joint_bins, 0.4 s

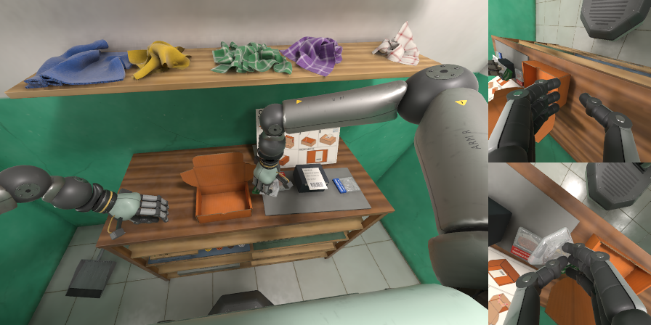R joints 102 28 -114 107 -71 2 39, 501 -133 947, 4 -2 -100, -62 78 -5, 0, tips 0 -11 144, 23 -3 145, 0 5 147, -23 -1 145. L joints 97 78 -115 121 -47 15 51, 424 238 956, 6 -58 -81, -10 81 -58, 30, tips 0 25 145, 23 -23 146, 0 -23 147, -23 -23 146. Torso joints 784. Base. Head -7 48. Camera 133 -8 1509, 66 -8 -74, -12 -99 0

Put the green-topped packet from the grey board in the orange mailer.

123 92 131 109 136 130 225 0 128 128 128 128 128 128 128 128 128 128 128 128 128 128 128 128 128 128 128 61 128 128 128 128 128 128 128 128 128 128 128 128 128 128 128 128 128 128
